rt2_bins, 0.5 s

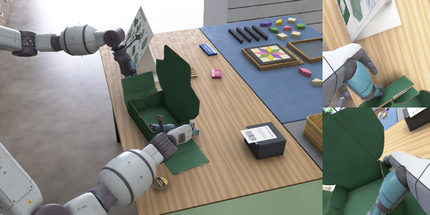R 748 -101 51, 4 93 -37, 97 -13 -20, 119, tips 21 -24 146, 29 139 148, 6 140 148. L 712 218 70, 11 -80 -59, -9 -60 79, 20, tips 21 -30 153, 23 -86 155, 9 -54 93. Base. Camera 301 -1141 941, 29 76 -58, 92 -38 -4

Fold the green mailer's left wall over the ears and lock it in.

0 128 128 128 128 128 128 0 129 129 128 128 128 128 128 128 128 132 70 142 133 129 129 211 128 128 128 128 128 128 128 128 128 128 128 128
